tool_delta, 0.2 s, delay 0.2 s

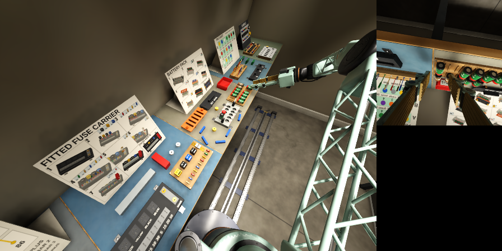R 530 596 858, -67 58 46, -55 1 -83, 54. Base. Camera 1513, 0 80 60, 100 0 0

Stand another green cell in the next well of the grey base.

R503500502501499501499 B500500500
